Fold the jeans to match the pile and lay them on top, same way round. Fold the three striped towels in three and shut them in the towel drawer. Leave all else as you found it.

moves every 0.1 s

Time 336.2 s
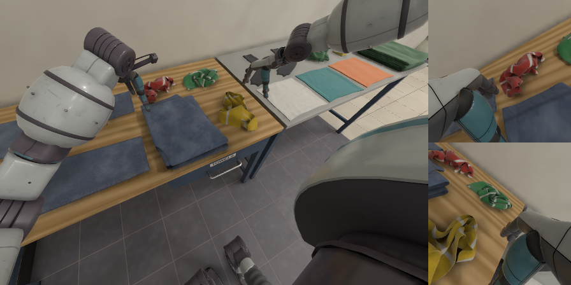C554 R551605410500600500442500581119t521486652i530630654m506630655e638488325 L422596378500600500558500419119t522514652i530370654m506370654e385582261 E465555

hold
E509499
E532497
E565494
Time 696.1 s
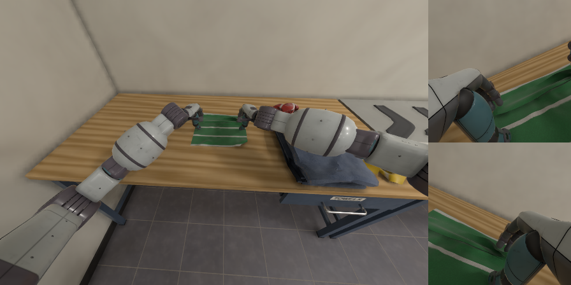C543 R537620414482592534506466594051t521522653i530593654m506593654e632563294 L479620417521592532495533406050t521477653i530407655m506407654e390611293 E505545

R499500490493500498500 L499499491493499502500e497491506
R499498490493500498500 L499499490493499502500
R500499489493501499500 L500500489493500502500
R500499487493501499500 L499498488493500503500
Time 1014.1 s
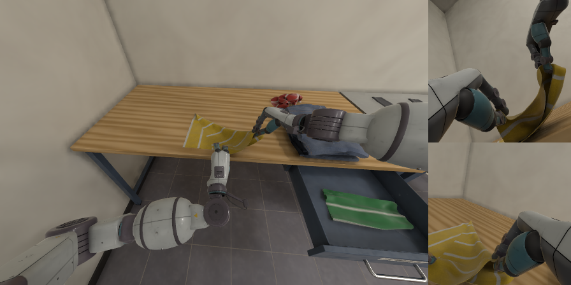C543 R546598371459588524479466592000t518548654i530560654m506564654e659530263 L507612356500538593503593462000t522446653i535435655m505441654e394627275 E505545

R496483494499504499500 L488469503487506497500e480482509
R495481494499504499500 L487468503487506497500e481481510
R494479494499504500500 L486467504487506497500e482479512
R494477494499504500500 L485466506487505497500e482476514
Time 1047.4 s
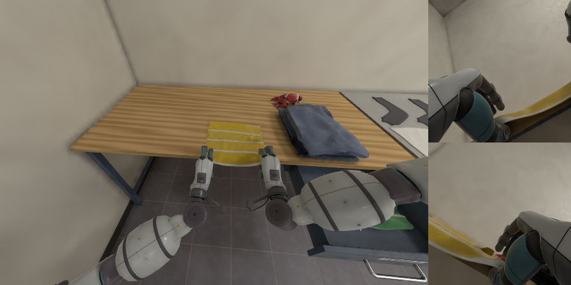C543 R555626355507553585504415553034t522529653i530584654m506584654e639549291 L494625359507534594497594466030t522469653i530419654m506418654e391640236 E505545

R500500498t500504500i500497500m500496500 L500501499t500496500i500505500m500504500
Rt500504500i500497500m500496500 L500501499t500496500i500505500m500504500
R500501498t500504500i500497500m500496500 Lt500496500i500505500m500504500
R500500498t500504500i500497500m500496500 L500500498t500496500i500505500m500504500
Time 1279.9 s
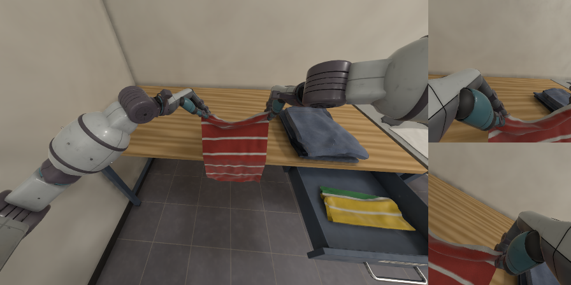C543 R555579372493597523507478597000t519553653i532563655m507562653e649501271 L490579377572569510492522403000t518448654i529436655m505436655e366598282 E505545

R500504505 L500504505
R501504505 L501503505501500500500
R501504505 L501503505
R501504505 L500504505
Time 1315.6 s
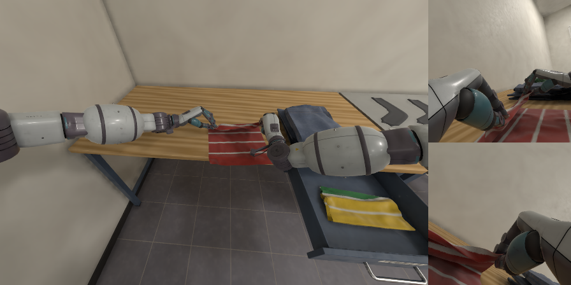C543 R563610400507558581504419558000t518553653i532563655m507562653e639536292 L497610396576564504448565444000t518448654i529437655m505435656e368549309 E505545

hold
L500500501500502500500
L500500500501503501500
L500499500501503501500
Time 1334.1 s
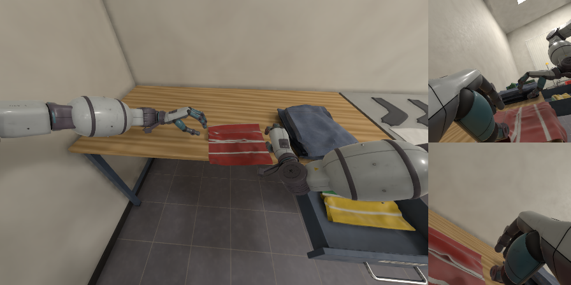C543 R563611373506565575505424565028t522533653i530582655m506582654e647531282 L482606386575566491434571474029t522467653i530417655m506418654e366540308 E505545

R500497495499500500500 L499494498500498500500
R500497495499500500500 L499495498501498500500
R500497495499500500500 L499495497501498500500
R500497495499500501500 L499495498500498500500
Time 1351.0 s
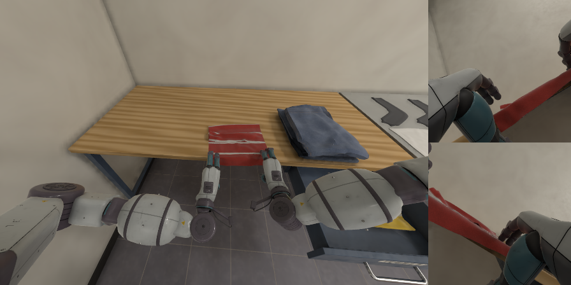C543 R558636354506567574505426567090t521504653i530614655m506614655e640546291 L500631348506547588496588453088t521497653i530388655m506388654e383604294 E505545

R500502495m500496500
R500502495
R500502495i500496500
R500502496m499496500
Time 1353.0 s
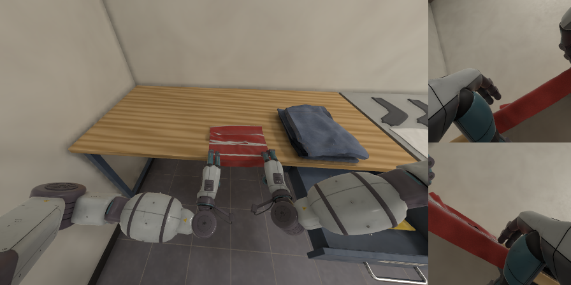C543 R558634352506564576505423564085t521504653i530609655m506609655e641546289 L501632352507545589497589455088t521497653i530388655m506388654e384605294 E505545

R500495502502500500500m500504500 L501501509502501500500e501496505
R500497503503500500500i500503500 L500501509
R501498505503500500500 L501501509501500500500
R501499506502500500500 L501500510501500500500
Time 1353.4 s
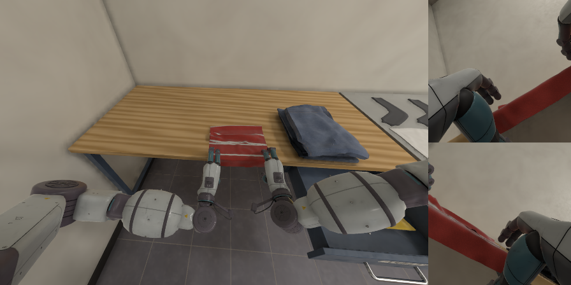C543 R558632353506562579505421561088t521504653i530612655m506612654e641547289 L501632356507543590497590457088t521497653i530388655m506388654e384604295 E505545

R500499508502500500500 L501500510
R500499510502500500500 L501500511501500500500
R501499511502500500500 L501500511501500500500
R501499511502500500500 L501500511501500500500e502496505
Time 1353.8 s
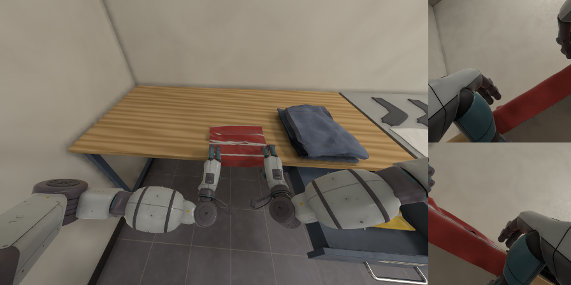C543 R559632358506559580505419559088t521504653i530612655m506612654e640547290 L501632360507542591497591458088t521497653i530388655m506388654e385603296 E505545

R501500510502500499500 L501500509501500500500
R501499508502500499500 L501500507
R501498505502500500500 L500500504501500500500
R500497503502500500500 L500499502
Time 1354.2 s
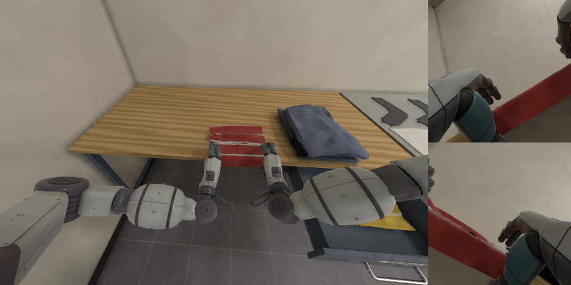C543 R559631361506557582505418557088t521504653i530612655m506612654e639547291 L502631363507540591497591460088t521497653i530388655m506388654e386602298 E505545

R500496501 L500496501
R500494499501500500500 L500492500
R500492498 L500490499
R500492498501500500500 L500491499
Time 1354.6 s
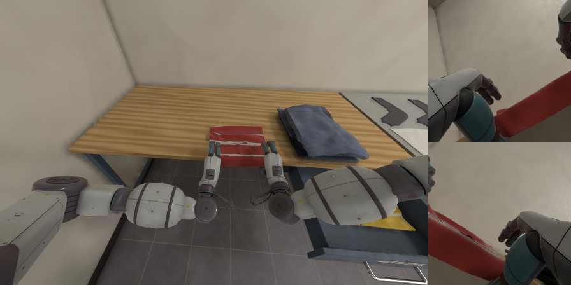C543 R559628360506556583505417556088t521504653i530612655m506612654e640546291 L502628363507540591497591460088t521497653i530388655m506388654e385602298 E505545

R500493497e500495500 L500491498e498496503
R500494496 L500492497e498496503
R499494496 L499493496e498497501
R500494495 L499493495
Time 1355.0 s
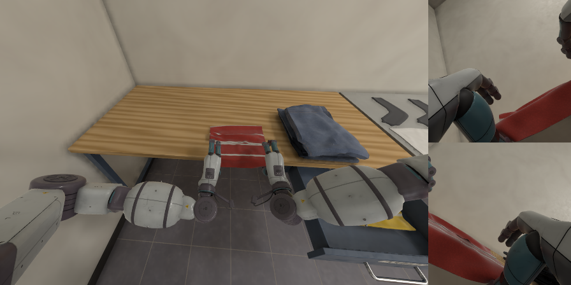C543 R559626359506555583505417555089t521503653i530612655m506612654e640544290 L501625362507541591497591460088t521497653i530388655m506388654e384600298 E505545

R499495495 L499494494
R499497496 L500496495
hold
R500500500
L500500500
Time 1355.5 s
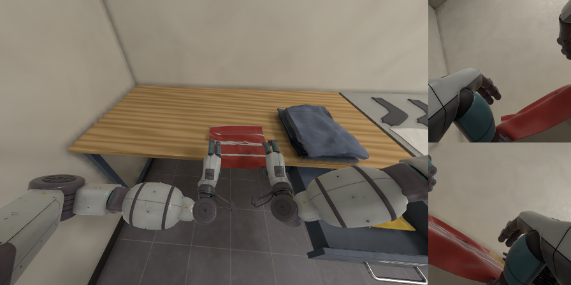C543 R559624357506555583505417555089t521503653i530612655m506612654e641543290 L501624360507540591497591460088t521497653i530388655m506388654e384600298 E505545

hold
Rt500502500i500499500m500499500 Lt500499500i500501500m500501500
Rt500505500i500496500m500495500 Lt500495500i500504500m500505500
R500499499t500508500i500492500m500492500 L500500499t500492500i500508500m500508500
R500499498501500500500t500510500i500490500m500489500 L500500498t500489500i500510500m500511500
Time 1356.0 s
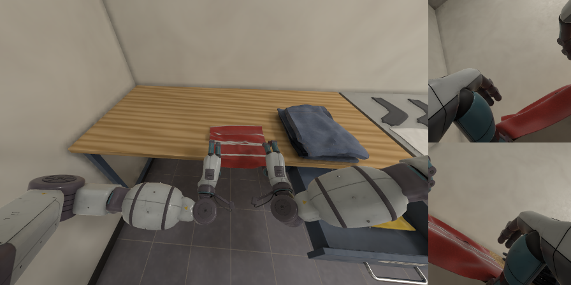C543 R558624357506555583505417555080t521508653i530608655m506608654e641543290 L501623360507540591497591460080t521493653i530392655m506393654e384600298 E505545

R500499497t500511500i500489500m500489500 L499500497t500489500i500511500m500511500
R500500497t500498500i500489500m500489500 L499500496t500490500i500511500m500511500
R500499498t500505500i500497500m500499500 L500500496t500491500i500505500m500505500
R500499498t500507500i500498500m499500500 L500501497t500498500i500504500m500504500
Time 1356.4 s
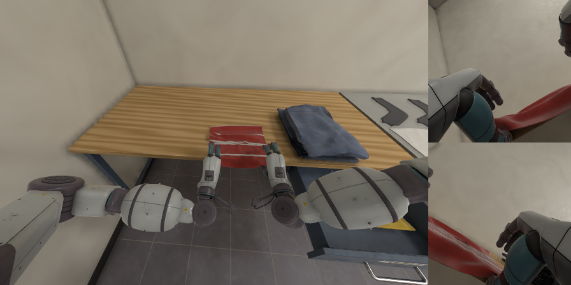C543 R559624356506555583505416554062t521514653i530596655m506597654e641544289 L501623358507540591497592460054t521479653i530405655m506405654e383601297 E505545

R500499497t500510500i500498500m499500500 L500501497t500498500
R500500497t500499500i500499500m500499500 L499500497i500502500m500501500
R500500497t500499500i500497500m500496500 L499500497t500493499i500506499m500503499
R500499497t500502500 L500500497t500498500i500501500m499500500
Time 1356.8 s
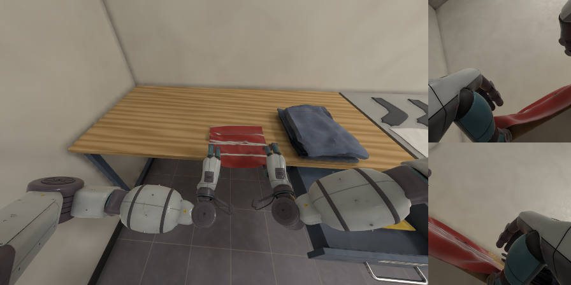C543 R558624355506555583505416554057t521518653i530595655m506596654e642544289 L501624357507540591497591460050t521478653i530408655m506407654e383601297 E505545

R500499497501499500500t501511499i500494499 L500500497i500499500m500499500
R500499498t500501500i500499500 L500500497
R500500499t500501500i500501500
L500500499
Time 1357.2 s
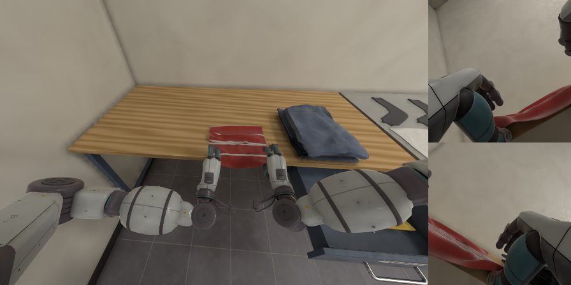C543 R558623354506554584504416554050t522523653i530593655m506594654e642544289 L501624356507540591497591460050t521477653i530407655m506406654e383601296 E505545

hold
Lm500501500
hold
Rt500501500i500499500m500499500 Lt500498500i500501500
R500500499t500505500i500495500m500495500 L500501499t500495500i500505500m500504500
Lm500504500
R500501498t500505500i500495500m500495500 L500501499t500495500i500505500m500504500e500498502
R500501498t500504500i500495500m500495500 L499501498t500496500i500505500m500504500
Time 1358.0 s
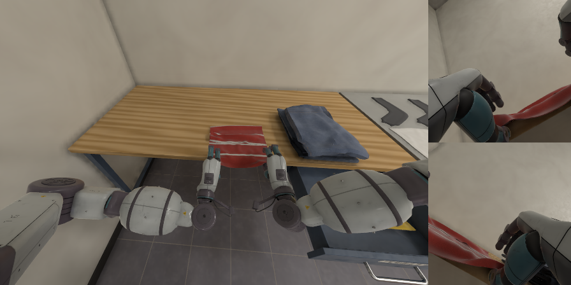C543 R558623354506554584504416554041t522527653i530588655m506589654e642544289 L501624356507540591497591460041t521472653i530412655m506411654e383601297 E505545

R500502497t500504500i500495500m500495500 Lt500496500i500505500m500504500
Rt500504500i500495500m500495500 L500501498t500496500i500505500m500504500
R500501498500501499500t500504500i500495500m500495500 L500501498t500496500i500505500m500504500
R500501498t499504500i500495500m500495500 L500502498499500499500t500495500i500505500m500504500
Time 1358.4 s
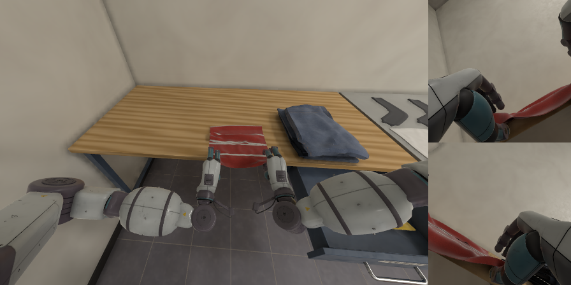C543 R558624353506554584504416554030t522532653i530582655m506582654e642545289 L501624355507540591497592460031t521468653i530418655m506416654e383602296 E505545

R499502497t499505500i500495500m500495500 L500502498t500495500i500505500m500504500
R499502497t500505500i500495500m500495500 L500501498500500500500t500495500i500505500m500504500
R500502497t500505500i500495500m500495500 L500501497t500495500i500505500m500504500
R500502498t500505500i500495500m500495500 L500501498t500495500i500505500m500504500
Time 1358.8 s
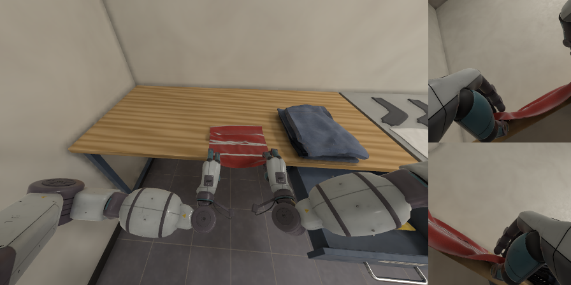C543 R558625351507554584504416554018t521537653i530576655m506576654e642546289 L501625354507541591497591459019t522462654i530424655m506421654e383602296 E505545

R500502498t500505500i500495500m500495500 L500501498t500495500i500505500m500504500
R500501498499500500500t500505500i500494500m500495500 L500501498t500495500i500505500m500504500
R500501497t500505500i500494500m500495500 L500502498t500495500i500506500m500504500
R500501497t500505500i500494500m500495500 L500502498t500494499i500507499m500504500
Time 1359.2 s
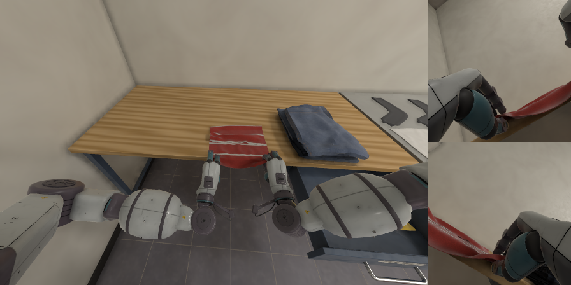C543 R558625350507555584504416554006t522543653i530569655m506570655e642546288 L501626353507541591497591459011t522458654i530428656m506426654e383603295 E505545

R499502497t500505500i500494500m500495500 L500501498t500493499i500508499m500505500
R499502498t500505500i500494499m500495500 L500501498t500497499i500504499m500505500
Rt500505500i500494499m500495500 Lm500505500
R500500499t500507500m500495500 L499501499m500505500
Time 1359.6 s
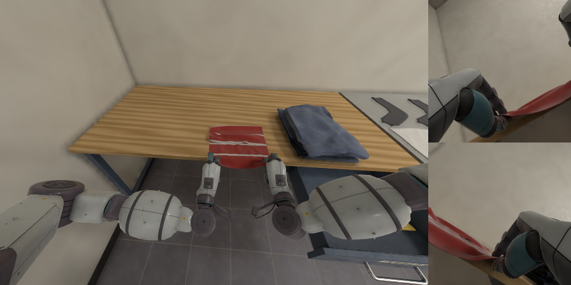C543 R558626349507555583504416555000t521546654i530565655m506565655e642547289 L501626352507541591497591459002t522454653i530433655m506431654e383603295 E505545

R500500499 Lm500505500
Rt501515496i499490497m500496498 Lm500505500
Rt503526490i498482493m501491495 Lm500505500
Rt504536485i498476490m501488494 Lt500490497i499507497m500503498
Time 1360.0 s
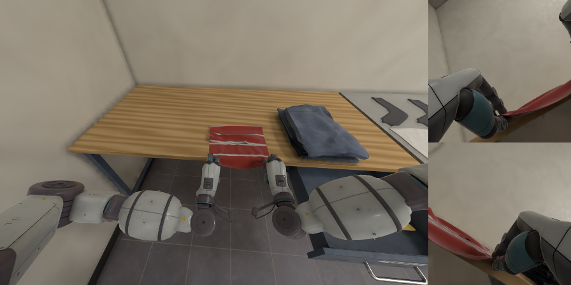C543 R558626349507555583504416555000t520548655i530563655m505562655e642547289 L500626352507541591497591459001t522456653i530432655m506437655e383603295 E505545

Rt505535485 Lt502479493i499515494m500505496
Lt503469487i499521491m501508494
Lt503470488
Lm501508496
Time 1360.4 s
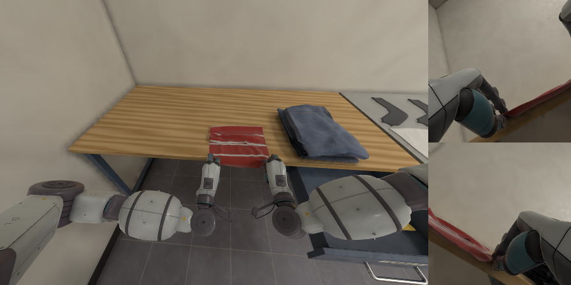C543 R558626349507555583504416554000t520549654i530562655m504560655e642547289 L500626352507541591497591459000t522451652i534436654m506437653e383603295 E505545

Li494516493
Lt502474489
hold
Li499519491
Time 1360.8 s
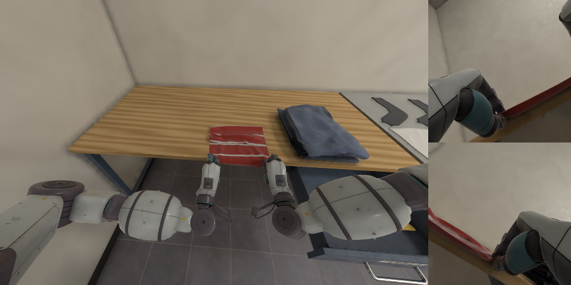C543 R558626349507555583504416554000t520549654i530562655m504560655e642547289 L500626352507541591497591459000t521451652i528434655m506437653e383603295 E505545

hold
hold
hold
hold
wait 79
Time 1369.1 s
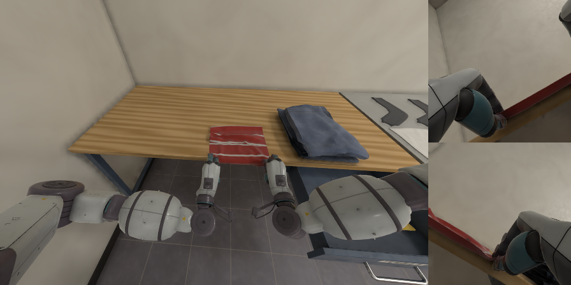C543 R558626349507555583504416554000t520549654i530562655m504560655e642547289 L500626352507541591497591459000t521451652i526434654m506437653e383603295 E505545

hold
hold
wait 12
R500492505498500500500 L500492504497500500500e498492505
R499482511495500501500 L500482510493500501500e495486508
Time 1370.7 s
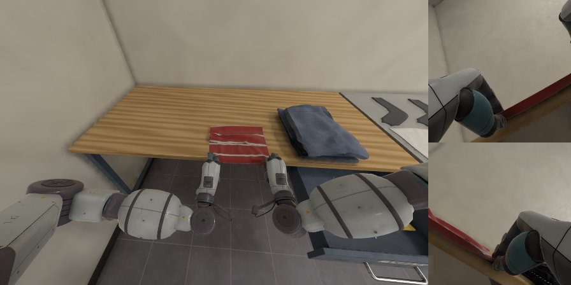C543 R558624351507556582504417556000t520549654i530562655m504560655e642546288 L500624353507543590497590457000t521451652i526434654m506437653e383602295 E505545

R498471517491500501500 L499471517489500501500e493479511
R498466520489500501500 L499468520486500501500e492475513
R498466521488500501500 L499467522485500501500e493474514
R499473521487500501500 L500473520485501502500e495475514
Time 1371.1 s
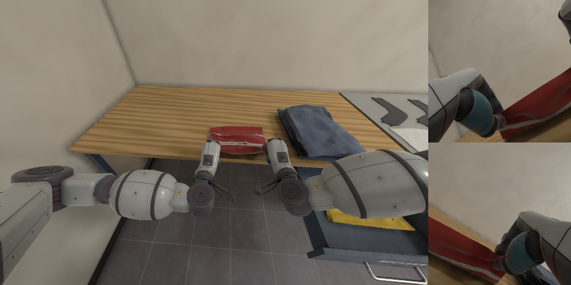C543 R557613358506567574505426567000t520549654i530562655m504560655e646531285 L500614360506558581496581442000t521451652i525434654m506437653e380593301 E505545

R499480519487500502500 L500479518485501502500e497477513
R500484518487500502500 L500483517485500501500e499479512
R501487516486500502500 L500487517485500501500e500481511
R501488515486499502500 L501488516485500501500e501481511
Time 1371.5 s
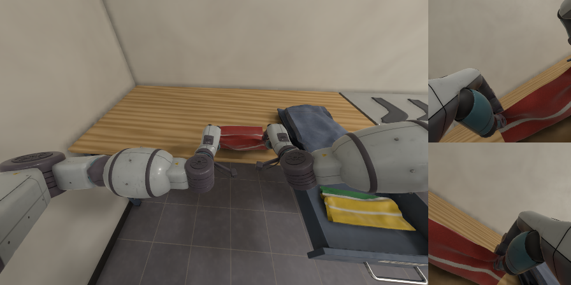C543 R557606366504582558507442581000t520549654i530562655m504560655e647519282 L500606368505576564494565424000t521451652i525434654m506437653e379584306 E505545

R501489514486499502500 L501489515485500501500e502482511
R502489515486500502500 L501489514485500501500e503482511
R501491514486500502500 L501491514485500501500e503483511
R501491514487499502500 L501491514485500501500e504483511
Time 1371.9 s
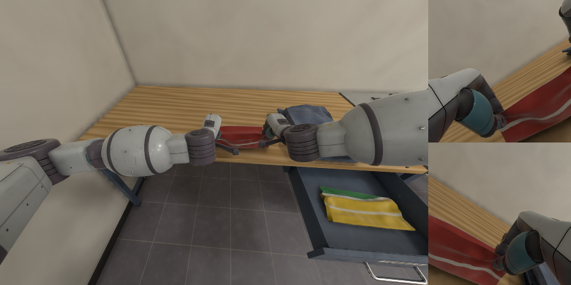C543 R557603371501592540508460591000t519549654i530562655m504560655e645508280 L500603373504589546493546412000t521451652i525434654m506437653e381576311 E505545

R502493514487499501500 L502493514484501501500e505484511
R503493514486500501500 L502493514485501500500e506485510
R502495514486500502500 L501494514485500500500e507486510
R502496515486500502500 L501496514485500501500
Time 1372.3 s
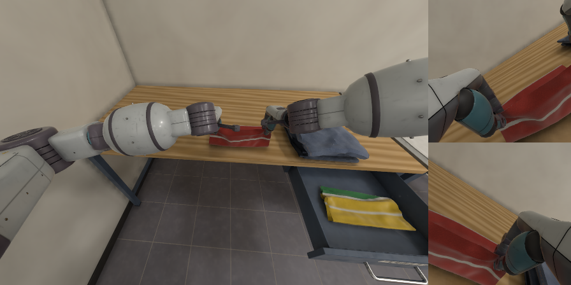C543 R558600376499597524508476597000t519549654i530562655m504560655e641498281 L501601378504596528493528404000t521451652i525434654m506437653e383570315 E505545

R502498515487500502500 L501497515485500501500
R502498516487500502500e486486509 L502499515485500501500
R502499515488500502500e490495509 L501499516485500500500
R501500515489500502500e495505509 L501501515485500500500
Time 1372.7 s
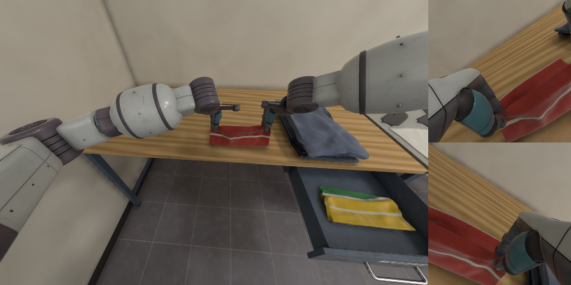C543 R559600381496600505508495600000t519549654i530563655m504560655e635492285 L502601383503600506492506400000t521451652i525434654m506437653e388566319 E505545

R501503514489500502500e497512510 L501503515485500501500
R502505514488500502500e498517511 L501504515485500501500
R502506514489500503500e497518512 L502505515485500500500
R502507515489500503500e493514514 L501506515485500500500
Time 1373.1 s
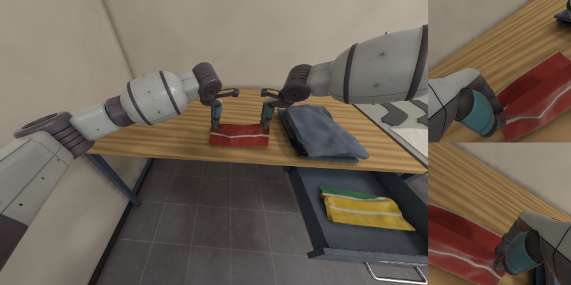C543 R559602386493599488508512599000t519550654i530563655m504561655e634498289 L502602388502599483492484402000t521451652i525434654m506437653e394564323 E505545

R502507516489501502500e489511516 L501506516486500501500
R501508517489501502500e490518517 L501508517486500501500
R502510519489500502500e491526518 L501510519486499501500
R503513521489500502500e487525520 L502512522486499500500
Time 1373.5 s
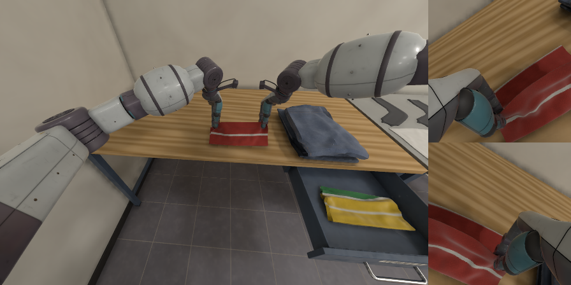C543 R560606394490595470508531595000t519550654i530563655m504561655e630506297 L502606396501592460493460409000t521451652i525434654m506437653e404563328 E505545

R503518525490501503500 L502517525488500500500
R502522528491501504500 L502522528490500500500
R503523526493501503500 L502523525493499500500
R502518521496501502500e485522516 L502519520496499499500
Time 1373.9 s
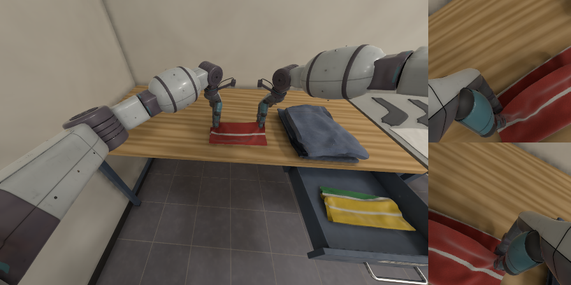C543 R561615404485589458507543590000t519550654i530563655m504561655e621516306 L503615405502585447493447415000t521451652i525434654m506437653e417564331 E505545

R501510510e492514508 L501510511499500500500e508504501
R500502502500500500500 L499502503500500500500e502499500
Le499496500
hold
